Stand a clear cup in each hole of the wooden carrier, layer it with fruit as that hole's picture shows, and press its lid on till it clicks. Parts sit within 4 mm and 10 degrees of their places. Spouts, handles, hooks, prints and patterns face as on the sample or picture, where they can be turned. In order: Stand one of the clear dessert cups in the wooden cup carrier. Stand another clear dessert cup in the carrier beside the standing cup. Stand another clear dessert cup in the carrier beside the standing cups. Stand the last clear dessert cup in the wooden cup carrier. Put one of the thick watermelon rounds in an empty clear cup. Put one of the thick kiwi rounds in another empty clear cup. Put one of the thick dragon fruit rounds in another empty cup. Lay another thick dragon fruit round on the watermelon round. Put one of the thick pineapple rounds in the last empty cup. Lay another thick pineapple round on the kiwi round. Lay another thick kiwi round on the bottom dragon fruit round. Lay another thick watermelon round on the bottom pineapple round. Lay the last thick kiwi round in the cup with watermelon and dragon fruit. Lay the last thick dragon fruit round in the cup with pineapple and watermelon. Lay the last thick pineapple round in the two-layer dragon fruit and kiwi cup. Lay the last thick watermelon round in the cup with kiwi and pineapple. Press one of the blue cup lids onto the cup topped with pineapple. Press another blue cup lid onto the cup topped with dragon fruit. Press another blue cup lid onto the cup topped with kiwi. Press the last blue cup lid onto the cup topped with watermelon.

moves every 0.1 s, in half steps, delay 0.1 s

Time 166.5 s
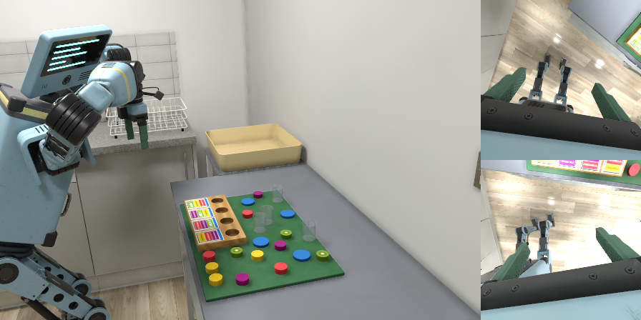C521 R418605566500600500555500416110e401564492 L390602645501600500555499417110e343562704

hold
B503498497
B509493491
B519486482
B528479473
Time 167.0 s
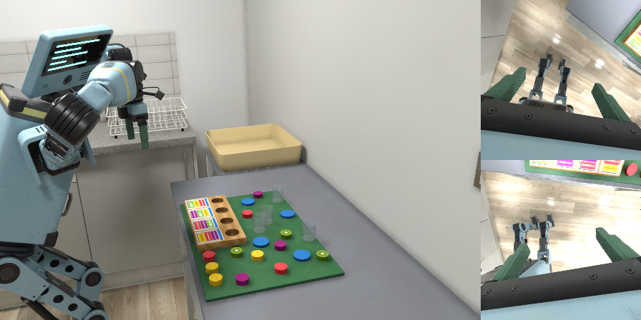C521 R420604563501600500552500415110e403564489 L395601643501600500553499415110e350562703

B536473465
B541469459
B545465455
B546464453
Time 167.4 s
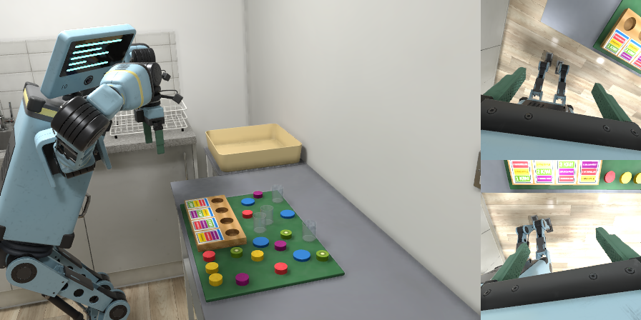C521 R438605549500600500542500409110e411564478 L422601631501600500543499410110e384562696

B546464453
B545465455
B541468460
B535473465
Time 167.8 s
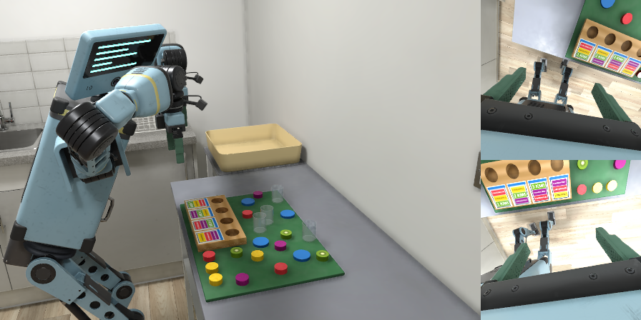C521 R456605530500600500530500405110e419564463 L451602613500600500530500405110e421562683

B528479471
B520485480
B511492489
hold
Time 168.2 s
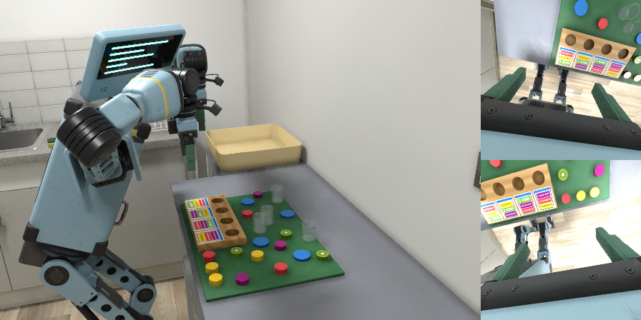C521 R463605519500600500523500403110e421564456 L463602603500600500524500403110e438562675

hold
hold
hold
hold
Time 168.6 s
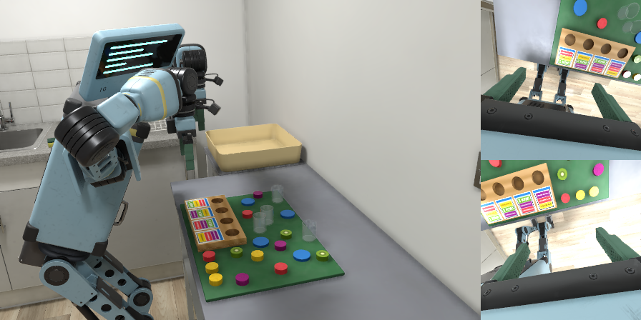C521 R462605520500600500523500403110e421564456 L462601604501600499524499403110e438562675

hold
hold
hold
hold
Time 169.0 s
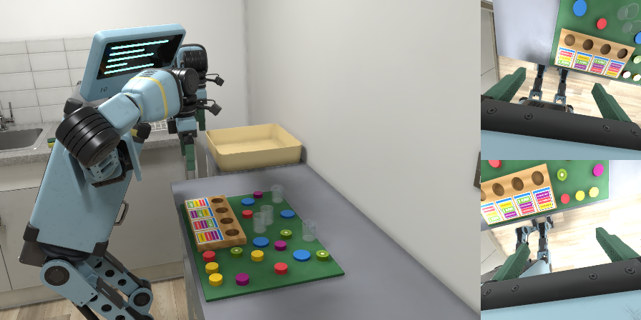C521 R462605520500600500523500403110e421564456 L462601604501600500524499403110e438562675

R501500502503502501500
R500500507508504502500
R501500513513508502500
R503500520516512504500e497508495
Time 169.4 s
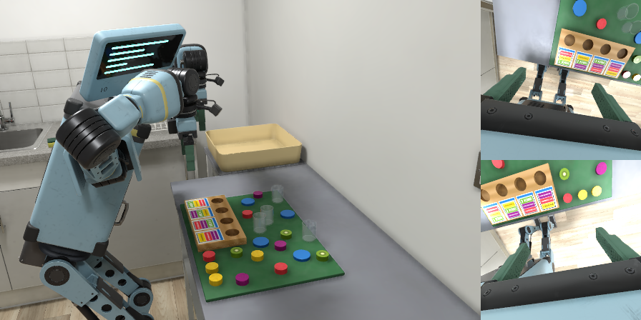C521 R462605521499600505520505402110e421565455 L463601603500600500524499403110e438562675

R503500524523514507500e496510493
R504498530529518508500e498516489
R505494535534522510500e499522487
R508488540538526512500e499526487
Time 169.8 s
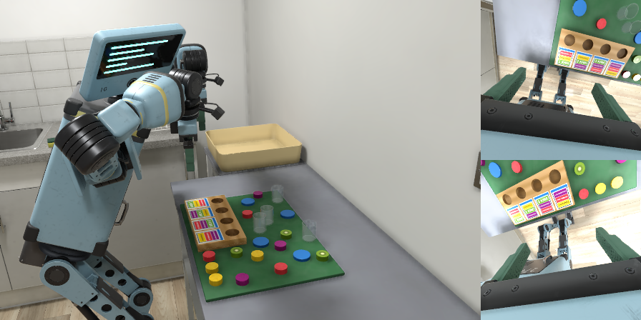C521 R463604528495597525506526404110e421568453 L463601603501600500524499403110e438562675

R512482542542528514500e501530486
R515474544546532519500e502536485
R521466546551536523500e502538485
R529456543554538528500e503538486
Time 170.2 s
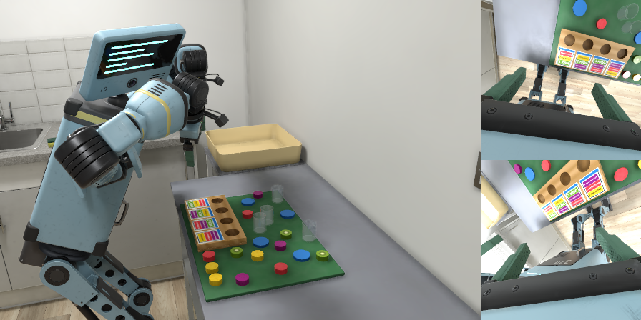C521 R466599537493582557479555419110e421575450 L463602604500600499524499403110e438562675

R537446541558540533500e505542485
R545438536561540538500e509548485
R553432526564542543500e512550488
R565428514565542549500e512552488
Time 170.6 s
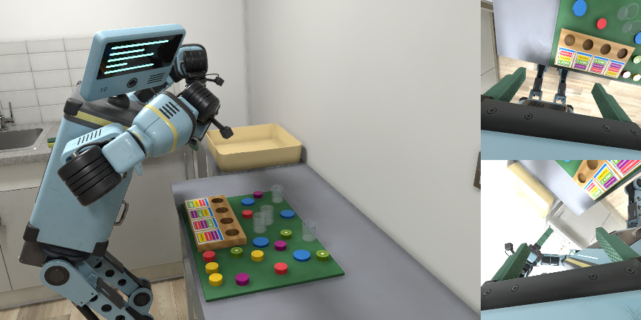C521 R476586545498547588442571460110e422585447 L463601603501600499524499403110e438562675

R578424501569542556500e515556491
R589426488571540562500e520556495
R601432474572538568500
R613446459573536573500
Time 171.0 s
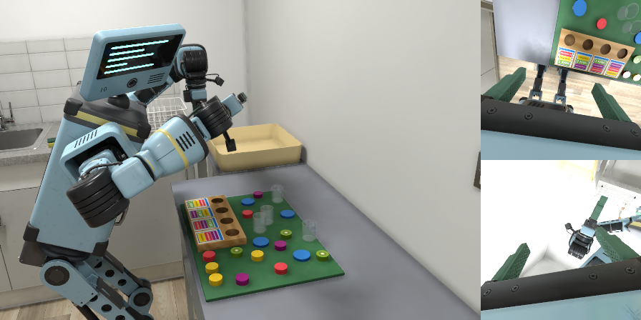C521 R494571542516500599411543515110e426596446 L463602603500600499524499403110e438562675

R624464450574534579500
R633486442576530582500
R637512437575528585500e534556510
R638540439576524590500e534548514
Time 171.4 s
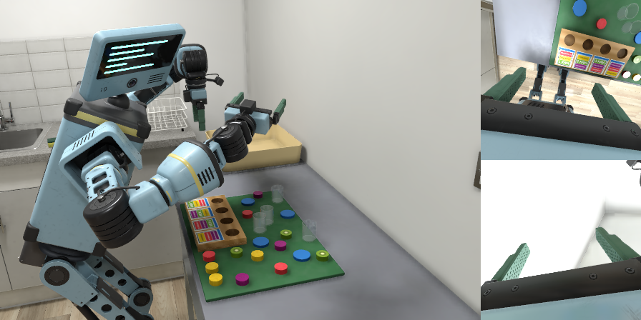C521 R522568530549468582413469540110e432609447 L463601603501600500524499403110e438562675

R636568447572522592500
R629598459571520593500
R619622472569518594500
R604646490567518598500
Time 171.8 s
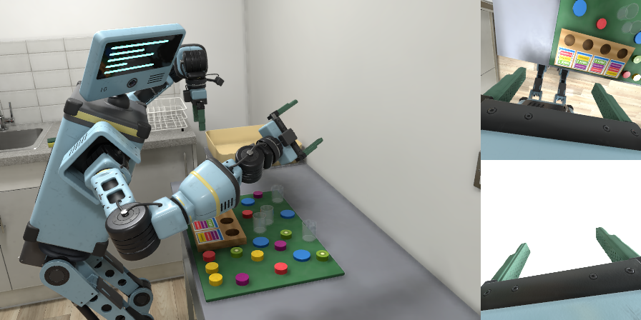C521 R549587521580477556464408514110e441618452 L463601603501600500524499403110e438562675

R582660508561518596500e546536533
R561672526557518597500e549532538
R539670542552518597500e551526541
R523660556549520596500e555520548
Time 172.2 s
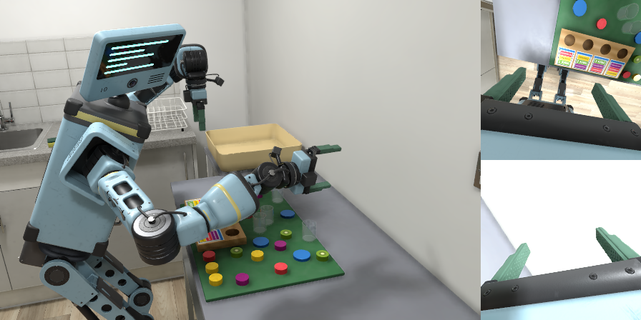C521 R563623526589518543532410471110e452626459 L463601603501600500524499403110e438562675

R511638568548524595500e562512556
R504600572544528588500e566498563
R502566569535528577500e565486564
R498538562527528568500e559472562
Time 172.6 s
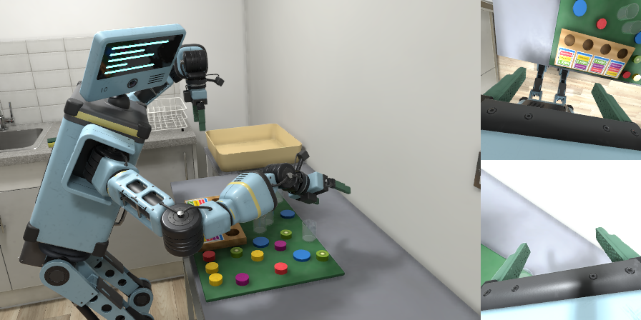C521 R565646541571558540567459438110e465626472 L463601603501600500524499403110e438562675

R492528549518526560500e550464556
R487520536510526555500e543458551
R481520526502524553500e535456546
R478512514496522547500e530454542
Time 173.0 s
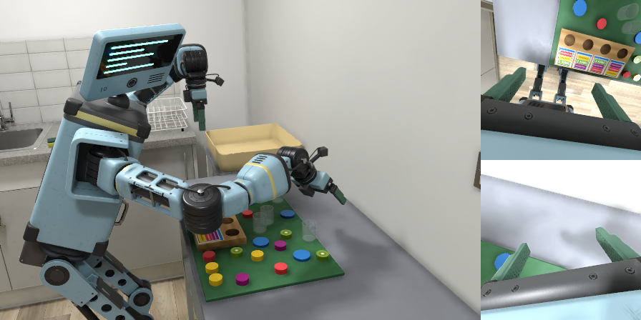C521 R562651550549580534563494423110e475617483 L463602603500600500524499403110e438562675

R473508502491522543500e526452538
R473502493489522540500e522450536
R475496485487520536500e514450531
R475492478487520532500e511454526
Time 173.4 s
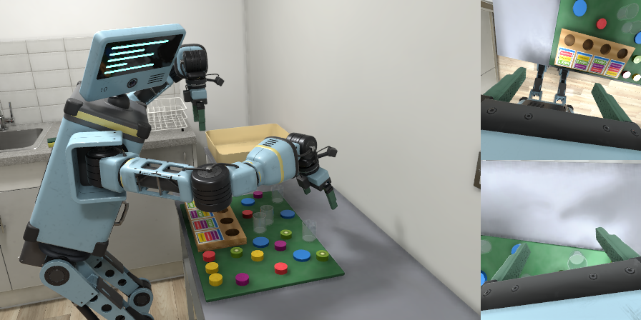C521 R557652549528594521550504413110e480607491 L463601603500600500524499403110e438562675

R477486477486518527500e506458522
R478484476487516524500e506464522
R481480476489516521500e504466518
R481480476490516518500e501468513
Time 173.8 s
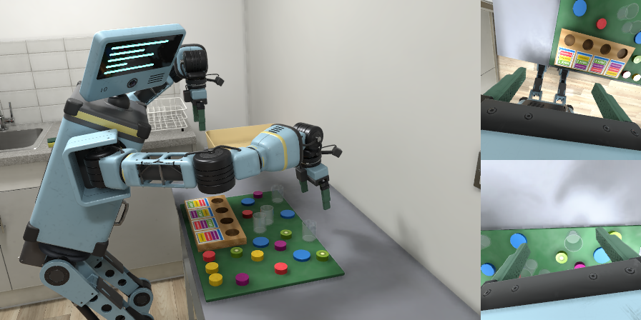C521 R552648543512599509537504407110e481599495 L463601604500600500524499403110e438562675

R485478479491514515500e502470515
R486480481491512512500e504474514
R488480484493510511500e499478510
R490482487495508508500e500480507
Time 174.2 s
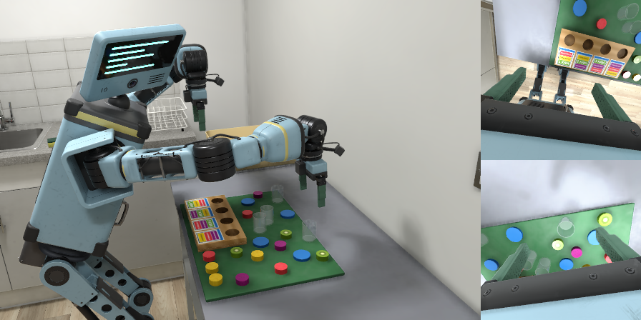C521 R549644539503600502528501404110e481593498 L463602604500600500524499403110e438562675

R495486491496506505500
R496492493496504505500
R497498495
R499498498500502500500
